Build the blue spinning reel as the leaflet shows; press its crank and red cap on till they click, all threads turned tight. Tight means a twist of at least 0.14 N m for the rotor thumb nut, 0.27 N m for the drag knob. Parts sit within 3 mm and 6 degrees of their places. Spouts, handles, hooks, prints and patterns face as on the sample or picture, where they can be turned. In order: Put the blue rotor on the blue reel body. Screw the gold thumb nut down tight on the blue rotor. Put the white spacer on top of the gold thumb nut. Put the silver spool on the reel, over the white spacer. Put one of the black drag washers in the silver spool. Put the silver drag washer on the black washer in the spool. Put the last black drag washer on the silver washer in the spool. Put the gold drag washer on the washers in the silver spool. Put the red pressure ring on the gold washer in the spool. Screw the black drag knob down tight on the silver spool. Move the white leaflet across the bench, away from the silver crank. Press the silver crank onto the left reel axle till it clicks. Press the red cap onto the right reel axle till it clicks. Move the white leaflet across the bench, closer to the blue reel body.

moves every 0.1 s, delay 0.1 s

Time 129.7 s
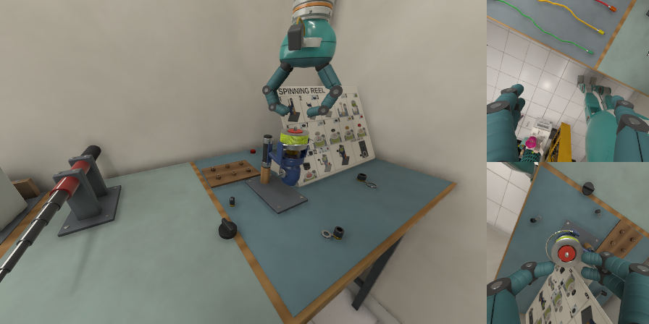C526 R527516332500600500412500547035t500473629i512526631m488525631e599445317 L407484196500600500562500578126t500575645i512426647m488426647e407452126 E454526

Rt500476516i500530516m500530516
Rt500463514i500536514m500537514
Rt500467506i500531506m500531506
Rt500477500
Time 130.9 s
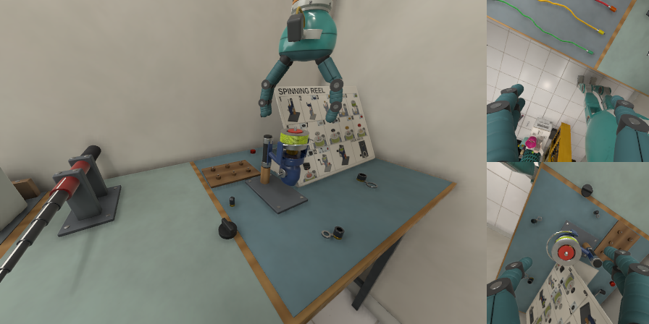C526 R526513332500600500412500547106t500438646i512561647m488561647e599444317 L407484196500600500562500578126t500575645i512426647m488426647e407452126 E454526

R491490493500499500500t500506500i500488500m500488500
R488490490t500506500i500488500m500488500
R487491489500499500500t500507500i500488500m500488500e490494503
R487494489500497500500t500507500i500488500m500488500
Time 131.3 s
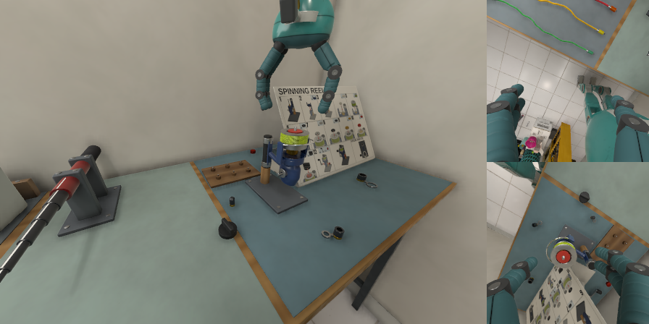C526 R522508328500600500411500546084t500446646i512547647m488547647e596443318 L407484196500600500562500578126t500575645i512426647m488426647e407452126 E454526

R485499489500495500500t500508500i500488500m500488500
R486505489500493500500t500509500i500488500m500488500
R488510491500491501500t500509500i500488500m500488500
R488513492500489501500t500509500i500488500m500488500
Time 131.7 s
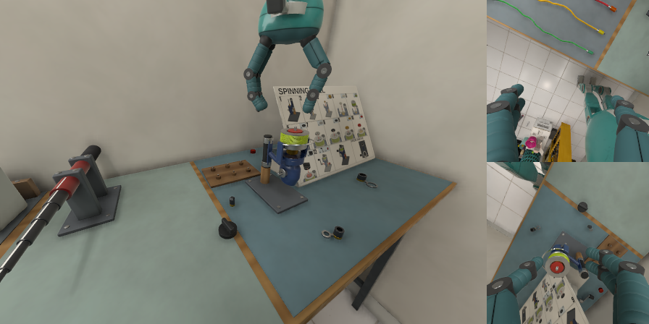C526 R516509324500600501408500538061t500455646i512533647m488533647e591441321 L407484196500600500562500578126t500575645i512426647m488426647e407452126 E454526

R487516491500487501500t500511500i500488500m500488500
R488518491500487501500t500512500i500495500m500495500
R490517493500488500500t500512500i500495500m500494500
R491517493500488500500t500512500i500496500
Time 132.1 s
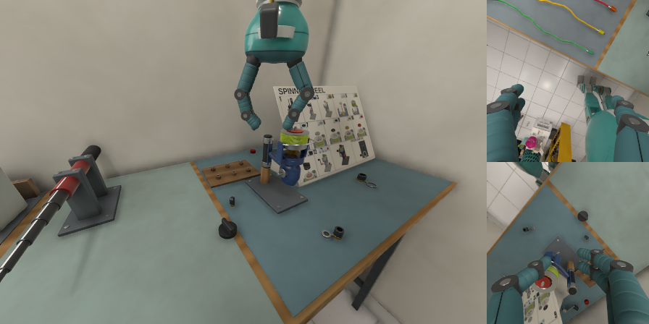C526 R511516320499600500402499520037t500468646i512522647m488522647e585442324 L407484196500600500562500578126t500575645i512426647m488426647e407452126 E454526

R490520493500487501500t500503500i500499500m500498500
R489522492500486501500t500504499i500495499m500495499
R488522492500486501500t500504500i500499500m500499500e483505507
R489520493500487501500t500503499i500498499m500498499e485504506
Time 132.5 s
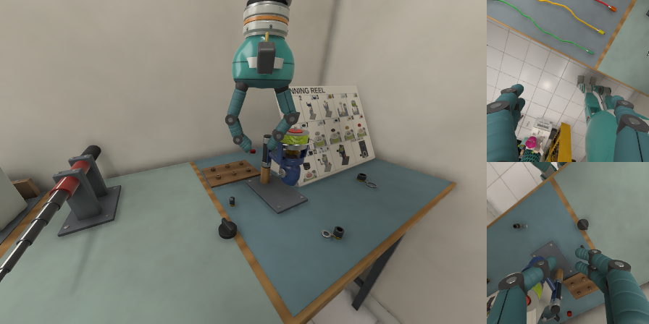C526 R506525317498600500400498499025t500476645i512518646m488517647e579445327 L407484196500600500562500578126t500575645i512426647m488426647e407452126 E454526

R490517494500488501500t500506499i500497499m500497499e486504505
R491518493500488501500t500501500i500500501m500501500
R490520493500487501500t500503500i500498500m500498500
R489520493500487501500t500501501i500502501m500502501
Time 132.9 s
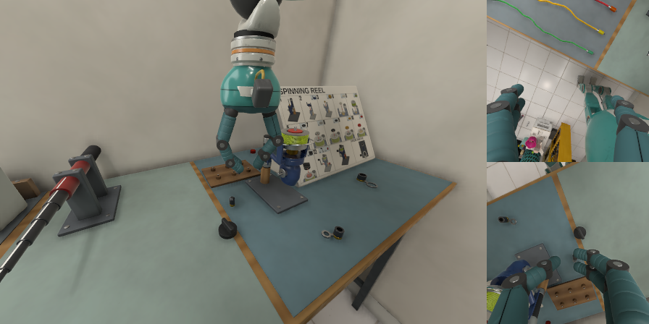C526 R501534314497600499402497480019t500480645i512517646m488516646e572447330 L407484196500600500562500578126t500575645i512426647m488426647e407452126 E454526

R490518494500488501500
R491518493500489500500
R490519493500488500500
R490519493499487501500
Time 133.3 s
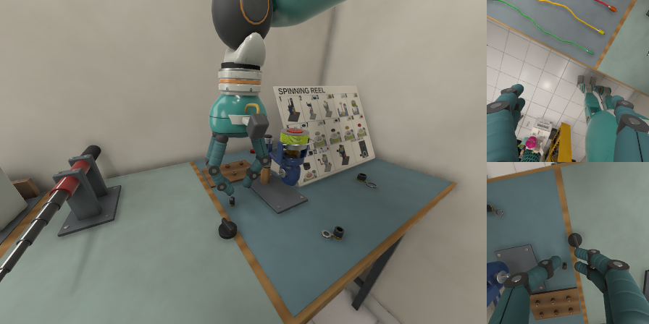C526 R497542310497600499408497462019t500481646i512518647m488517647e564451332 L407484196500600500562500578126t500575645i512426647m488426647e407452126 E454526

R491517494500489501500
R492517494500490501500
R492517495500490501500
R494516497500492500500
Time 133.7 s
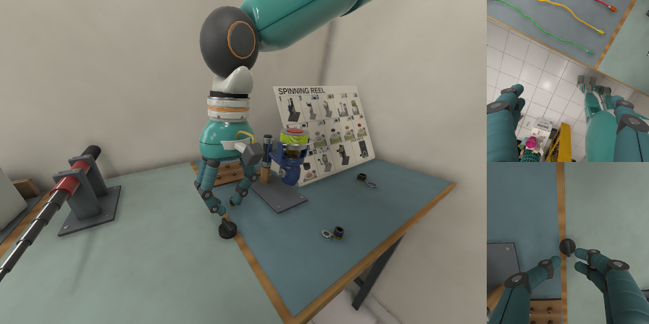C526 R493550308496600497416495446019t500481646i512518647m488517647e558456333 L407484196500600500562500578126t500575645i512426647m488426647e407452126 E454526

R497512498
R499509499500499500500e495502500
R499509499500499500500
R499507499
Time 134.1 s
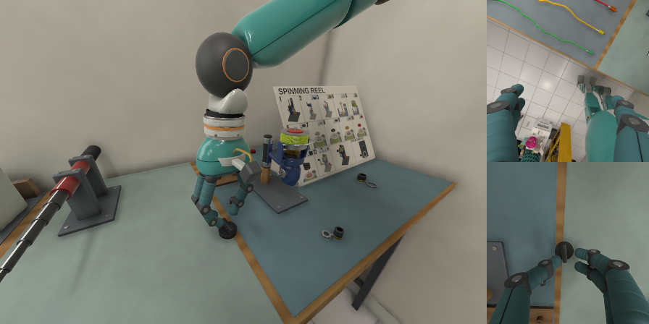C526 R492555307496600497419495442019t500481646i512518647m488517647e554459334 L407484196500600500562500578126t500575645i512426647m488426647e407452126 E454526

R500505499
hold
hold
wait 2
R502505504500498501500
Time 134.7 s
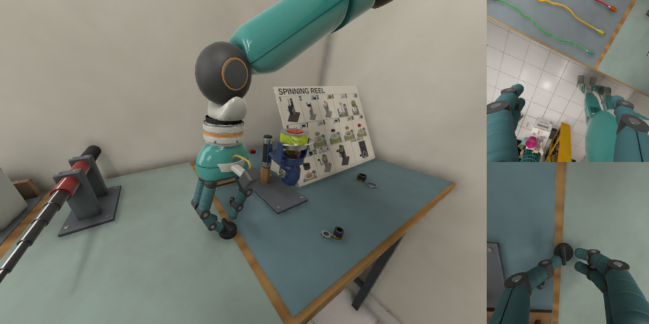C526 R491557307496600497419495441019t500481646i512518647m488517647e553460334 L407484196500600500562500578126t500575645i512426647m488426647e407452126 E454526

R504510506500497501500
R504512504
R501510501
R499506500
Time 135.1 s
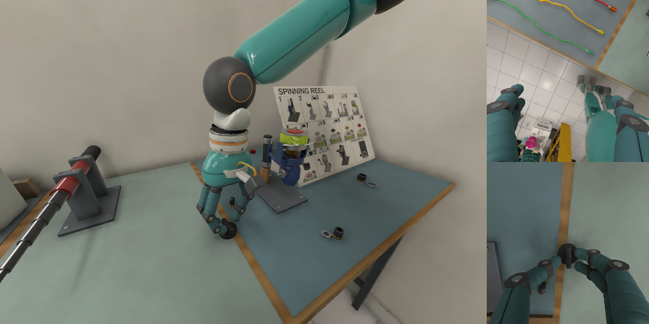C526 R493561308496600497421495439019t500481646i512518647m488517647e554462334 L407484196500600500562500578126t500575645i512426647m488426647e407452126 E454526

R500502500
hold
hold
Rt500505500i500495500m500495500
hold
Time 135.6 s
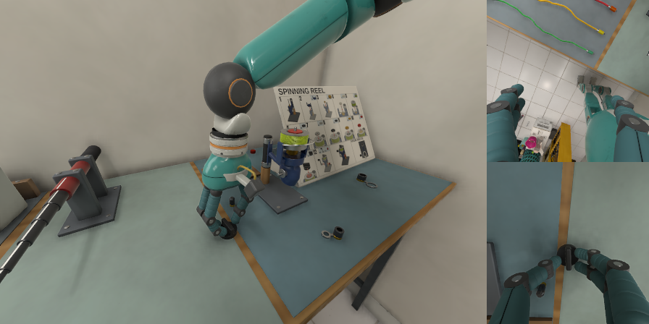C526 R493562308496600497421495439019t500482646i512518647m488517647e553463334 L407484196500600500562500578126t500575645i512426647m488426647e407452126 E454526

Rt500506500i500494500m500494500
Rt500506500i500494500m500494500
Rt500505500i500494500m500494500
Rt500501499i500499499m500499499
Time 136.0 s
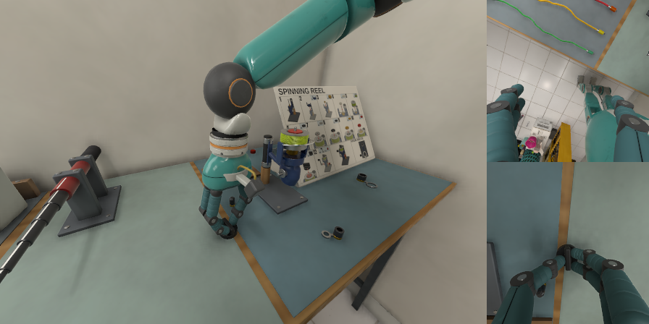C526 R493562308496600497421495439007t500488646i512512647m488511647e554463334 L407484196500600500562500578126t500575645i512426647m488426647e407452126 E454526

Rt500510495i500492496m500492496
Rt500520489i500485492m500485492
Rt500526485i500480490m500480490
hold
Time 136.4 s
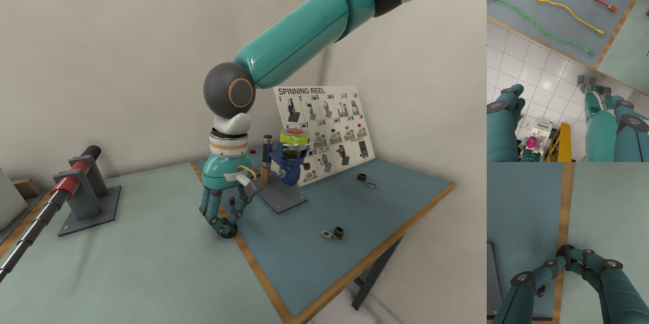C526 R493562308496600497421495439003t500489645i512510646m488510646e554463334 L407484196500600500562500578126t500575645i512426647m488426647e407452126 E454526

hold
R500492500
R500481500
R500468500
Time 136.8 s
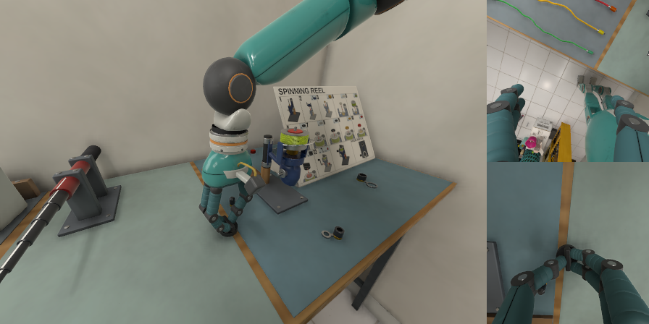C526 R493560308496600497421495439003t500490645i512510646m488510646e554463334 L407484196500600500562500578126t500575645i512426647m488426647e407452126 E454526

R500458500
R501451500500499500500e514472495
R503449501500496500500e516471493
R508450506500487500500
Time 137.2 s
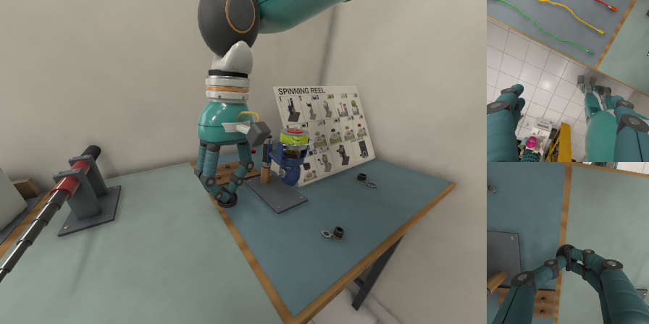C526 R493540309495600497422494438003t500490645i512510646m488510646e559453333 L407484196500600500562500578126t500575645i512426647m488426647e407452126 E454526

R515454511500476500500
R522465515500468499500
R526473518500462499500
R526481519500460500500
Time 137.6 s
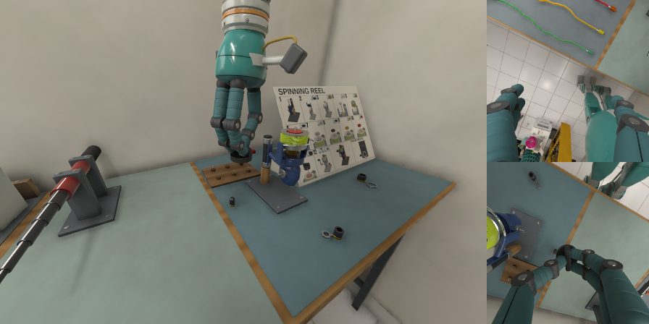C526 R501522314497600495451495413003t500490645i512510646m488510646e572445329 L407484196500600500562500578126t500575645i512426647m488426647e407452126 E454526

R526485519500460500500
R526487519501460499500
R526487519501460499500
R526486519501460500500
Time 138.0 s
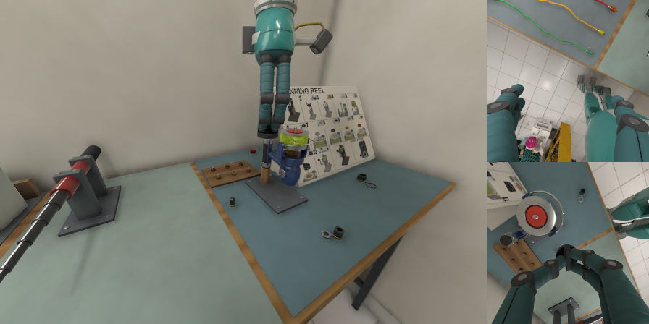C526 R512515322500600494510494401003t500490645i512510646m488510646e585444325 L407484196500600500562500578126t500575645i512426647m488426647e407452126 E454526

R526487518500460500500
R525488517500461500500
R523491516501465500500
R515500511501477500500
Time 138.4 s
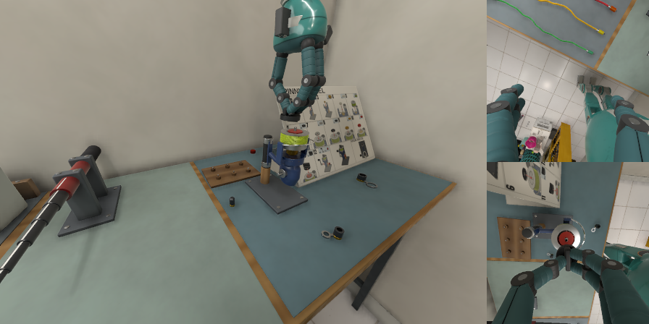C526 R524509330503600495563494423003t500490645i512510646m488510646e595444320 L407484196500600500562500578126t500575645i512426647m488426647e407452126 E454526

R507509505500489499500
R502509502500496499500
hold
R500501500
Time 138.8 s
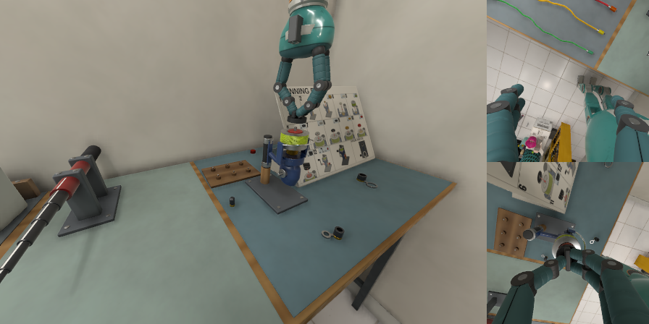C526 R527512332504600496575494434003t500490645i512510646m488510646e597445318 L407484196500600500562500578126t500575645i512426647m488426647e407452126 E454526

hold
hold
hold
R499503499499500500500
R499506499
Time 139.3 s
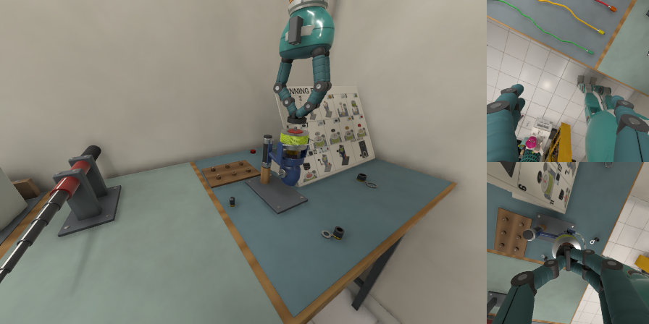C526 R527512332504600496575494434003t500490645i512510646m488510646e597445319 L407484196500600500562500578126t500575645i512426647m488426647e407452126 E454526

R500507499499500499500
R500507500
R500506500
R500504500500501500500
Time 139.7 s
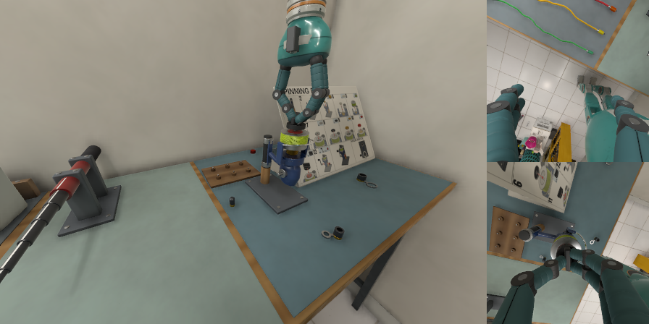C526 R527515332505600495575493434003t500490645i512510646m488510646e596446319 L407484196500600500562500578126t500575645i512426647m488426647e407452126 E454526

R500502500500510500500
R500501499500522500500
R500501499500536501500e503498496
R499501499500546501500
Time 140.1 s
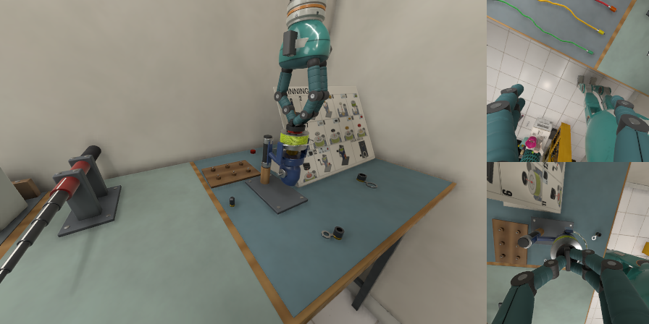C526 R527516332504600494557493418003t500490645i512510646m488510646e597446319 L407484196500600500562500578126t500575645i512426647m488426647e407452126 E454526

R499501499499550500500
R499501499499551500500
R498501499499551500500
R498501499500551500500
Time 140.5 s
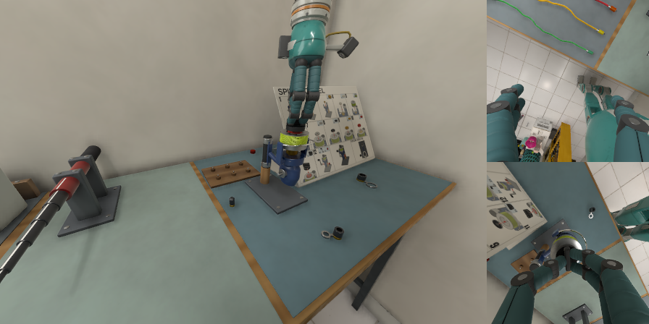C526 R527516332499600493486493401003t500490645i512510646m488510646e599445318 L407484196500600500562500578126t500575645i512426647m488426647e407452126 E454526

R498501499500551501500
R497501499500551501500
R497501499499551500500
R497501499499551501500
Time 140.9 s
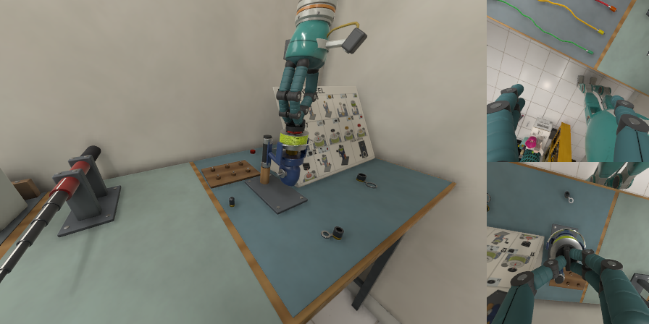C526 R527516332495600497421494439003t500490645i512509646m488510646e601446316 L407484196500600500562500578126t500575645i512426647m488426647e407452126 E454526

R497501499500551501500
R496501500500551500500
R496501500500552501500
R496501500500551501500t500524487i500483492
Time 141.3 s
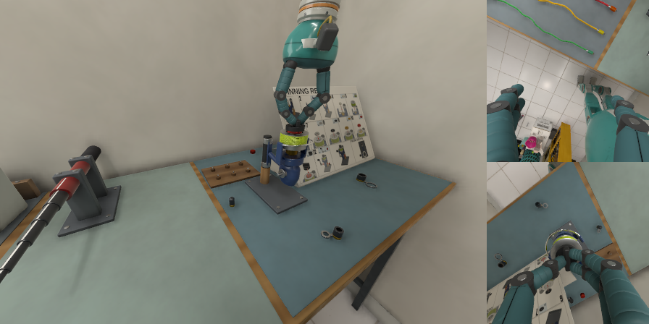C526 R527516332494600502401494512003t500489645i512509646m488509646e602446315 L407484196500600500562500578126t500575645i512426647m488426647e407452126 E454526

R497501501500551501500
R497501501500551501500
R497501501500551501500e494498502
R497501501500551501500
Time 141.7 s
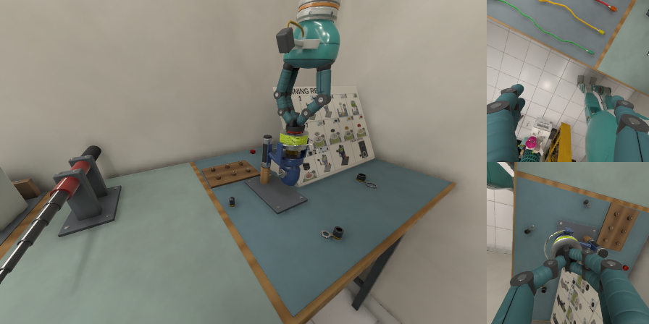C526 R527516332497600506438494578003t500489645i512509646m488509646e602446316 L407484196500600500562500578126t500575645i512426647m488426647e407452126 E454526

R497501502500551501500
R497501502500551501500
R497501502500552500500
R498501502500552500500
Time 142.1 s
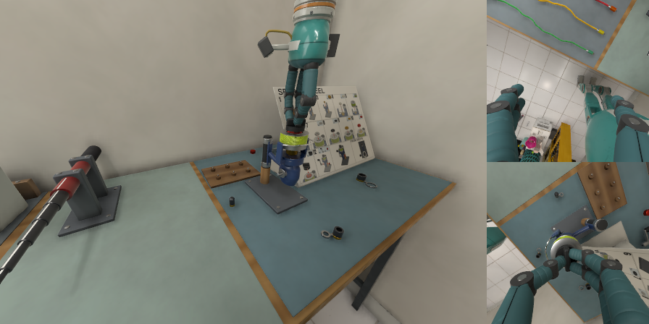C526 R527516332502600506510493599003t500489645i512509646m488509646e599445317 L407484196500600500562500578126t500575645i512426647m488426647e407452126 E454526

R498501502500551500500e493497502
R498501502500550501500
R498501502501541501500
R499501502501529500500
